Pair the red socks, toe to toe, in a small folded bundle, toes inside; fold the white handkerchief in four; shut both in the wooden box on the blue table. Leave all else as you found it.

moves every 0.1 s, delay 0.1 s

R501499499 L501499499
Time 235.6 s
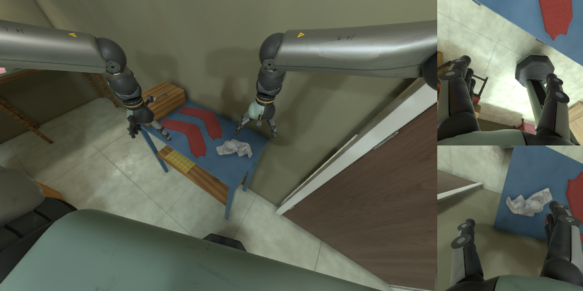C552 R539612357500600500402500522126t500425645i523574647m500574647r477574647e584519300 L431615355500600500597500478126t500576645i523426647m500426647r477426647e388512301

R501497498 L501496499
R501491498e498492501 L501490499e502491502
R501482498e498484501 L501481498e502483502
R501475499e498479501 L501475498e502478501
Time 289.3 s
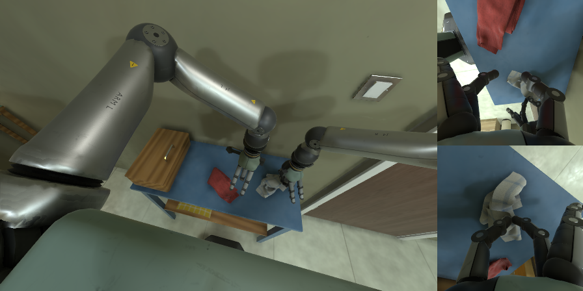C552 R579667327500600500537500407000t500495646i523594636m500510647r477595636e622553284 L531645328500600500547500588039t500529645i523399631m500472647r477399630e469531330

R505477495i500496503r500496503 L517500500
R507474494501501502500r500496503 L521501500500501500500
R507475494501502504500i500497502 L520502499500502500500
R508478494501504506500 L517504499500504499500
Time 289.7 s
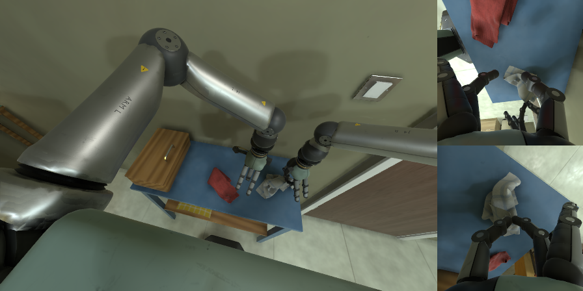C552 R582657326497600501536502407000t500495646i523590639m500510647r477590639e628547278 L539646328499600500548501588039t500529645i523399631m500472647r477399630e476533329

R508481494501505509500 L514506500500506499500
R507484494502507511500i500499501r500499501 L512508501501507500500
R507486494502508513500i500498501 L512510500501508500500
R509488493502508514500i500499501 L511511499500509500500
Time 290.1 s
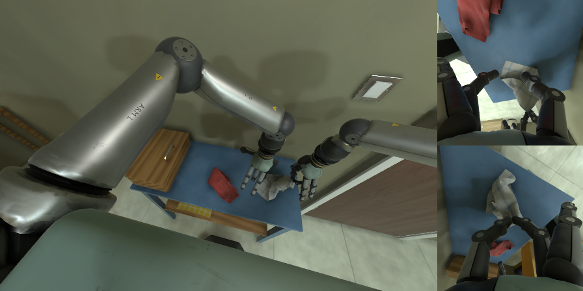C552 R585650323481598505525509404000t500495645i523589640m500510647r477589640e637547264 L545650329499600500557500582039t500529645i523399631m500472647r477399630e483536326

R509488493501508515500t500525484 L510511499500509500500
R508488493501508516500 L510511500500509499500e510518498
R507489494501508514500i500503498 L510510500500508499500
R504493496500505509500 L505506500
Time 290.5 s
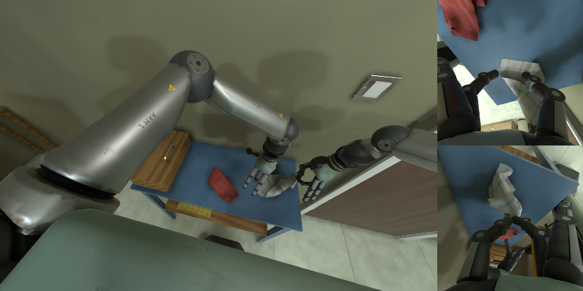C552 R589646321461592510511515402000t500496645i523587642m500510647r477589640e643550250 L550655329500600500567501574039t500529645i523399631m500472647r477399630e487541325

hold
hold
hold
L499499499500501500500
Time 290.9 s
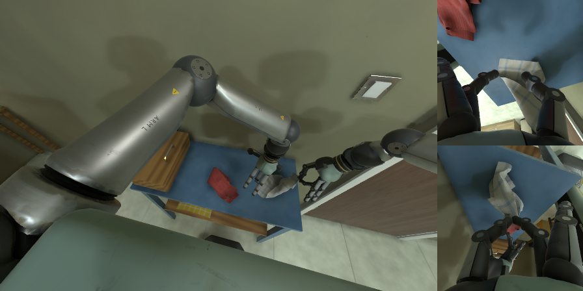C552 R589645321459591510509514401000t500496645i523587641m500510647r477589640e643550248 L551655329500600500568500573039t500529645i523399631m500472647r477399630e487542325

hold
R499499499
R497499499
hold
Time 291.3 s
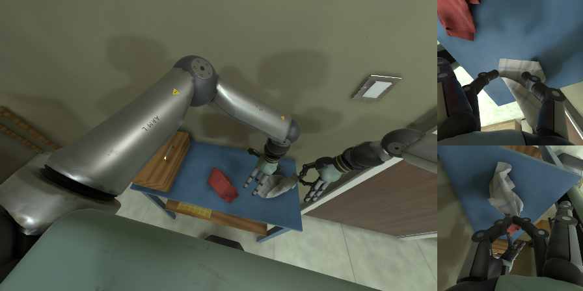C552 R589645321459591510509514401000t500496645i523587641m500510647r477589640e643550248 L551655329500600500569500573039t500529645i523399631m500472647r477399630e487542325

hold
hold
hold
L506516496i500498498m500502500r500499499e505524500
L512533492t500496499i500499499m500507498r500500499e512545497
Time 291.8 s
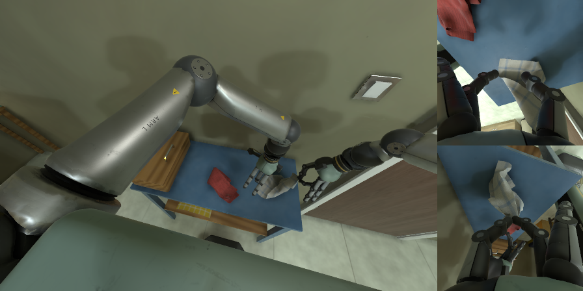C552 R589645321459591510509515401000t500496645i523587641m500510647r477589640e643550248 L551656329500600500569500573039t500529645i523399631m500472647r477399630e488545325

L513539490500501500500t500499500i500498498m500501500r500499499e516545492
L512534493t500497500i500498498m500504499e516536489
L508531493t500500501i500497497m500498501e512532489
L504524495r500496496e509525491
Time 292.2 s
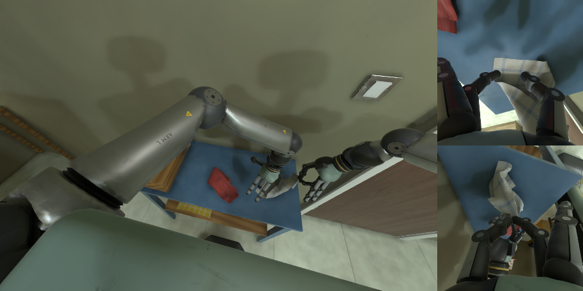C552 R588645321459591510509514401000t500496645i523587641m500510647r477589640e643550248 L557671326499600500569501572034t500527644i523400631m500476646r477400632e494562321

L502520498e506522492
L500516499e501521495
L499508499e501513497
Le501505498
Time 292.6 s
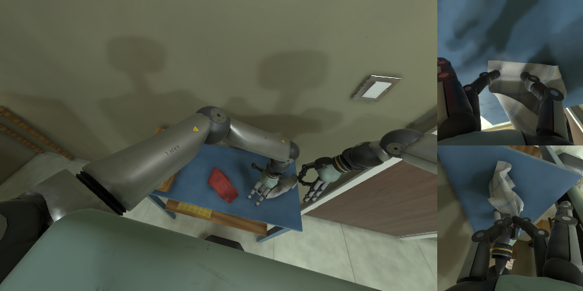C552 R589645321459591510509514401000t500496645i523587641m500510647r477589640e643550249 L558679325500600500569500572035t500527645i523400631m500474646r477400632e495569320

L498502499
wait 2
Lt500501500
Lt500499500i500498498m500501500r500497498
Lt500495500m500504500
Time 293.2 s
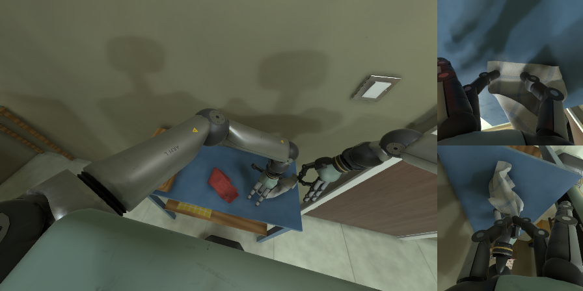C552 R589645321459591510509515401000t500496645i523587641m500510647r477589640e643550249 L559680325500600500569500572035t500527645i523400631m500474646r477400632e495570320

L498502499
Li500497497m500504500
Lt500496500m500504500
Lt500496500m500504500
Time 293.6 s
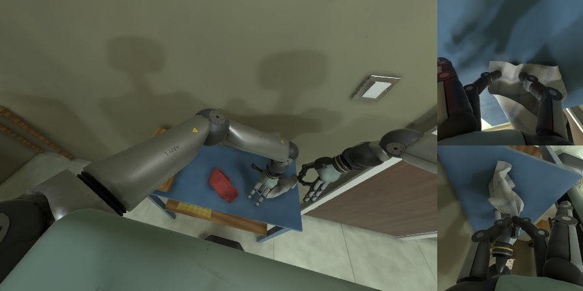C552 R589645321459591510509514401000t500496645i523587641m500510647r477589640e643550249 L559680325500600500569500572028t500524645i523401632m500478646r477398629e495570320

Lt500496500
Lt500496501m500504501
Lt500496501
Lt500496500m500504500
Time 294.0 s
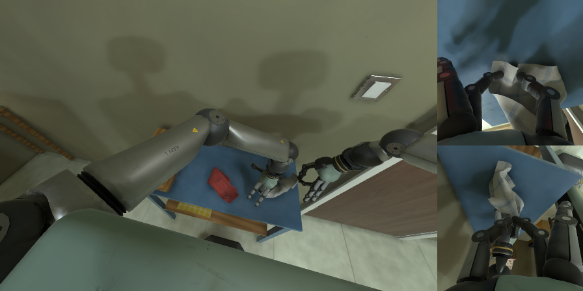C552 R589645321459591510509515401000t500496645i523587641m500510647r477589640e643550249 L559680325500600500569499572020t500520645i523401632m500483646r477398629e495570320

Lt500495500m500505500
Lt500495500m500505500
Lm500504500
Lt500496500m500504500
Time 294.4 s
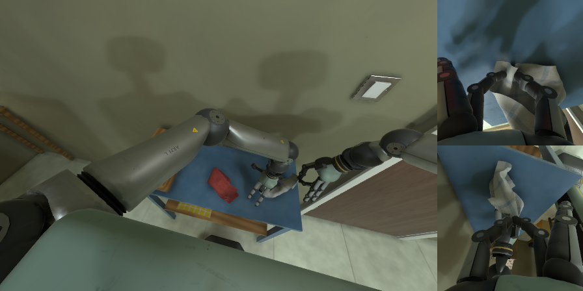C552 R589645321459591510509515401000t500496645i523587641m500510647r477589640e643550249 L559680325500600500569500572009t500515645i523401632m500488646r477398629e495570320

Lt500496500m500504500
Lt500496500m500504500
Lt500498500m500505500
Lt500502500m500504500
Lm500504501
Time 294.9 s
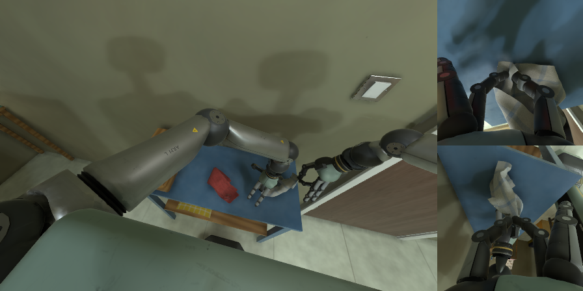C552 R589645321459591510509515401000t500496645i523587641m500510647r477589640e643550249 L559680325500600500569500572001t500511644i523401632m500492646r477398629e495570320

Lm500504501
Lt500502501m500504501
Lt500497500m500505498
Lt500487495i500499499m500518490r500504504
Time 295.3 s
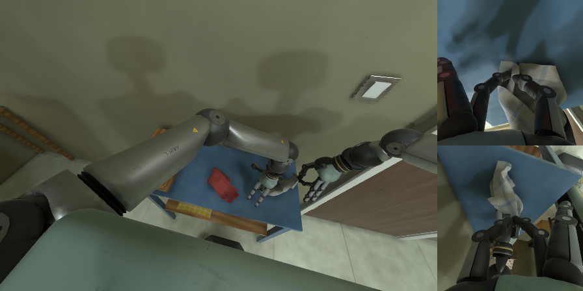C552 R589645321459591510509515401000t500496645i523587641m500510647r477589640e643550249 L558680325500600500569500572000t500514645i523401632m500496647r477398629e495570320

Lt500478489i500502502m500530479r500506505
L499501499t500476487i500505504m500534475r500506505
L498492499i500506504r500506505
L498483499i500506504m500534476r500506505
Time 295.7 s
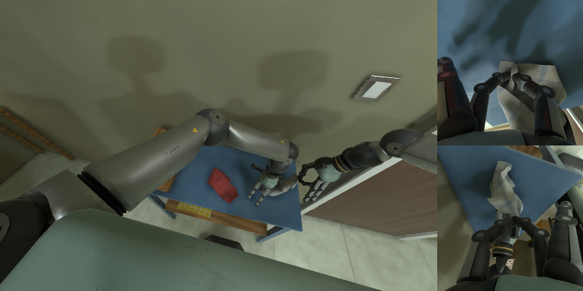C552 R589645321459591510509514401000t500496645i523587641m500510647r477589640e643550249 L558679325500600500569500572000t500513644i523406636m500496646r477404634e494569320

L499477500i500506504r500507505
L499477499i500507504
L498485499i500507504
L499494499i500506503r500504503
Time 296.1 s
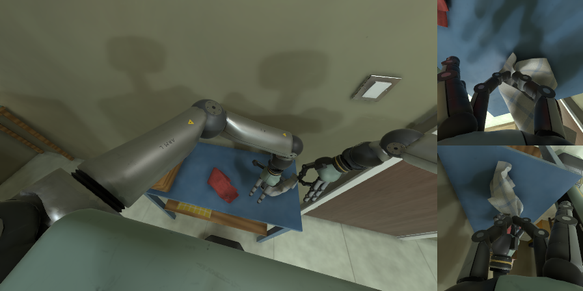C552 R588645321459591510509515401000t500496645i523587641m500510647r477589640e643550249 L558671325500600500569500572000t500513644i523414641m500496646r477411639e493564322

Li500506503r500505503
Li500505503r500504502
Li500505502r500501500
R499499499 Lr500501501
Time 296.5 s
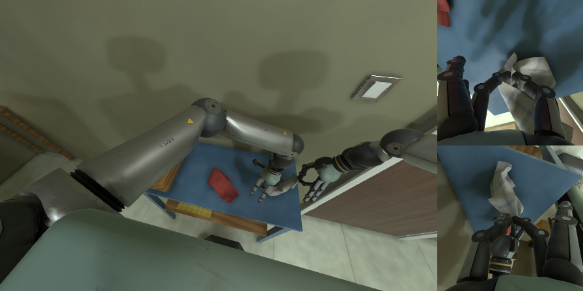C552 R589645321459591510509514401000t500496645i523587641m500510647r477589640e643550249 L558671325500600500569500572000t500513644i523420644m500496646r477415642e493564322

Lr500504502
Lr500503501
Lr500499499
R499498499 L498497499r500501500
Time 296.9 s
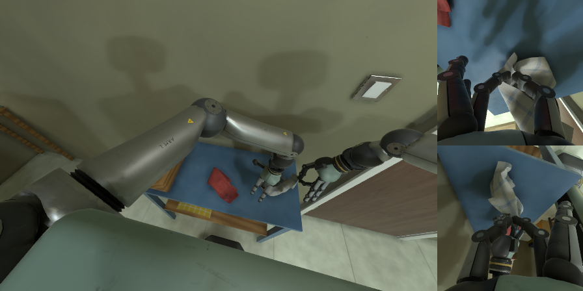C552 R589645321459591510509514401000t500496645i523587641m500510647r477589640e643550249 L558671325500600500569500572000t500513644i523422645m500496646r477417643e493564322

R498496498500501499500 L497493499500499500500r500503501
R497494497499501498500 L495488499500497500500
R497492496498502496500 L493484499500495500500r500504502
R496491495498502495500 L491480499500494500500
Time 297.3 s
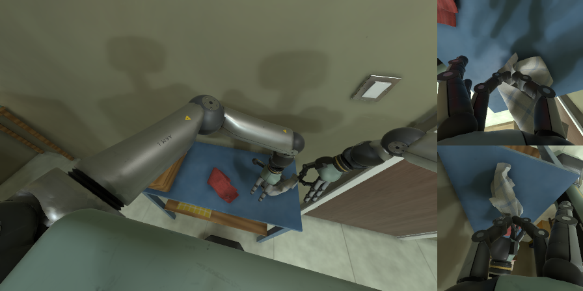C552 R588643320462592509507513401000t500496645i523587641m500510647r477589640e643549249 L557666325500600500566500575000t500513644i523422645m500496646r477420644e490561324

R495489494498502495500 L490476498500493500500
R494487492497503494500 L488473497500492500500
R494485490497505493500 L486469495500491500500e487480509
R493484488497505493500 L485468493500490500500e487472507
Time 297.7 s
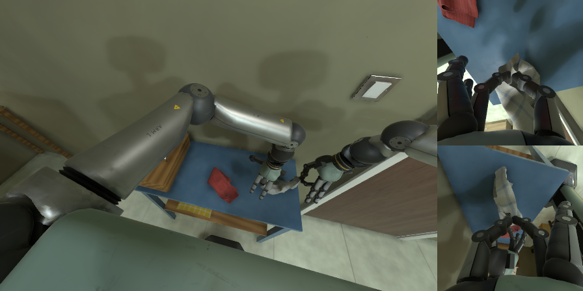C552 R587638317470595508503509400000t500496645i523587641m500510647r477589640e643546249 L552655323500600500557500582000t500513644i523422645m500496646r477422645e484554327

R492485486496505493500e497488507 L484468491500490500500e488467504
R492486485496506492500 L482469489500490500500e488468503
R492486484496507492500 L481471488500490500500e487469502
R491487482496508492500 L480473486499490501500e487473501
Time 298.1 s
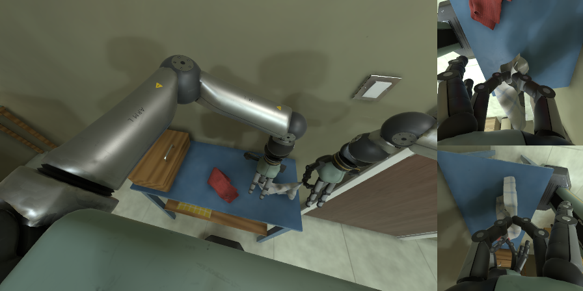C552 R584632310482598504495504400000t500496645i523587641m500510647r477589640e641541252 L545642319500600501544499590000t500513644i523422645m500496646r477422645e478540329

R490487482497508492500 L480472485499490501500
R491489482497508492500t500522486m500464476 L481474485500490500500e484481502
R492490483497507493500e493483511 L482479486500492500500e487478499
R493491485498506494500e492480510 L485481487500493500500e490480497
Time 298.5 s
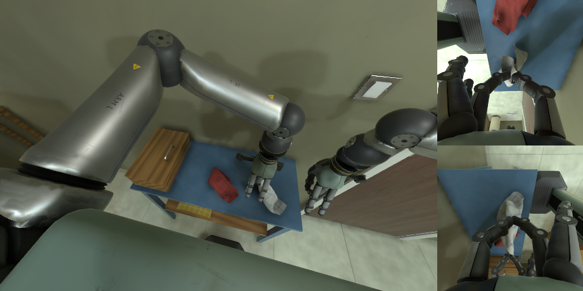C552 R582628303493600502483501401000t500498644i523587641m500508647r477589640e639536255 L538631313500600501531499595000t500513644i523422645m500496646r477422645e472530330

R494492487498505495500t500511493i500503498m500475486r500502499e492483508 L487484489500494500500e491488499
R495494490499503497500t500510494i500505497m500476487r500503498e493487507 L490488492499495500500e493493499
R496496493499502497500t500512493i500505496m500474485r500503498e494489506 L492491494499497501500e495495501
R497497496499502498500t500511493i500499500m500476486r500497502e496493505 L495494496500498500500
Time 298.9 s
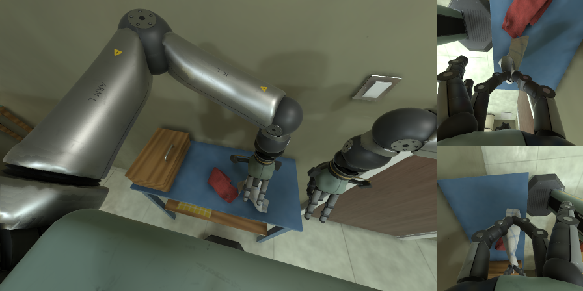C552 R580625299499600501478501402000t500497644i523590639m500508648r477591639e637529258 L534626310500600500523500597000t500513644i523422645m500496646r477422645e468526329

Rt500507496i500494504m500483491r500493504e498498503 L497498498500499500500
Rt500502498i500493504m500491495r500492505
Rt500499499i500494503m500496497r500499501
Ri500502498m500496498r500503498
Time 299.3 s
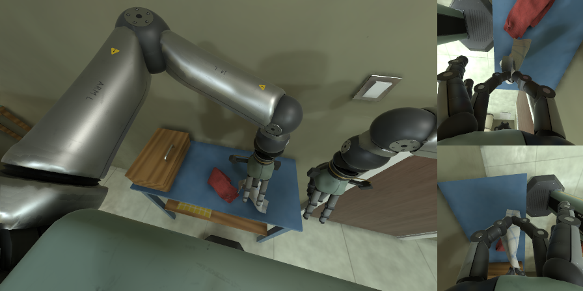C552 R580625298500600500477500403000t500495644i523583643m500508647r477585643e636529258 L533625309500600500523500597000t500513644i523422645m500496646r477422645e468526329

Rt500500499i500503498r500507495 L499499499
R498499499i500504497r500508495
Ri500503498r500509494
R498499500i500504498r500508494
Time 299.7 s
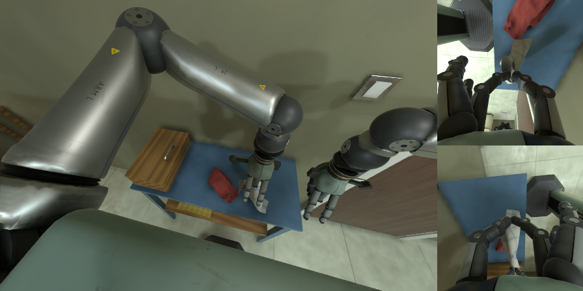C552 R580625298500600500477500403000t500494643i523587641m500508647r477590639e636529258 L533625309500600500523500597000t500513644i523422645m500496646r477422645e468525329

hold
Ri500502499
Rr500504497
Ri500501499
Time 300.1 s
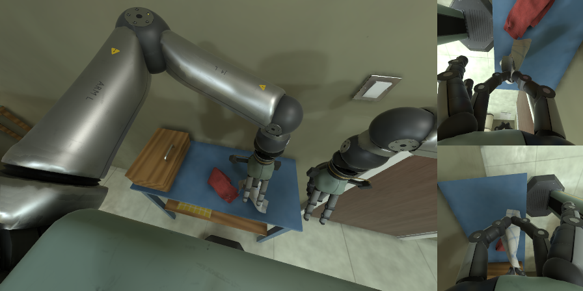C552 R580625299500600500477500403000t500494643i523590639m500508647r477591639e636529259 L533625309500600500523500597000t500513644i523422645m500496646r477422645e468525329

hold
hold
hold
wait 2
R496508509497488504500t500498500i500501499m500499499r500503497
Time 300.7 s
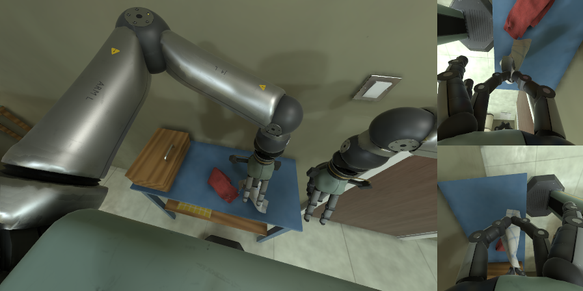C552 R580625299500600500477500403000t500494643i523591638m500508647r477594637e636529259 L533625309500600500523500597000t500513644i523422645m500496646r477422645e468525329

R494517519494475507500t500487501i500505496m500510500r500504497
R494522525494471509500t500478501i500510493m500521500
R494521525495471510500t500475501i500510493m500524501e489508524
R493521524496471510500i500507494m500517500r500504496e485507527
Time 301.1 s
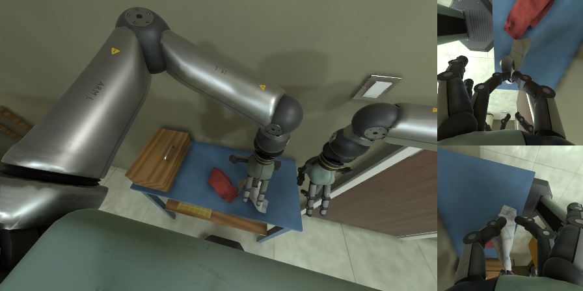C552 R577634308489599488517490402029t500477645i523600632m500524647r477597634e632533267 L533625309500600500523500597000t500513644i523422645m500496646r477422645e468526329

R490521522496472510500m500508500r500504496e483510530
R487523522495472511500t500496500e476513536
R486525523495472512500i500501499r500506495e473513537
R483527523495472512500m500499500e465516541
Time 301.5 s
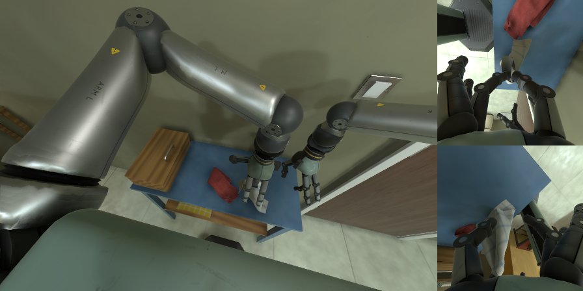C552 R572644318481595474558490419047t500467645i523602629m500532647r477597634e622537282 L533625309500600500523500597000t500513644i523422645m500496646r477422645e468525329

R481527522495472512500e460524541
R479528523495472514500t500501500e454529541
R480527520495475514500e451528537
R487516512498485508500e466516522
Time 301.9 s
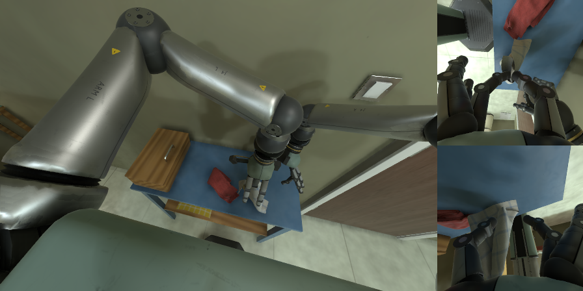C552 R564656327476587457586498449046t500467645i523603629m500531647r477602629e603548299 L533626309500600500523500597000t500513644i523422645m500496646r477422645e468526329

R495504503500495502500e488507508
R500498499e498502502
hold
hold
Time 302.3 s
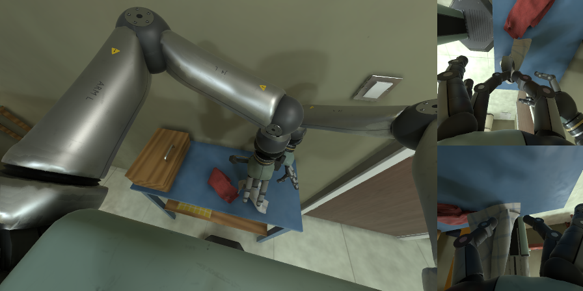C552 R563657328476587456588500453046t500468645i523603629m500531647r477602629e601549300 L533625309500600500523500597000t500513644i523422645m500496646r477422645e468525329

hold
hold
hold
hold
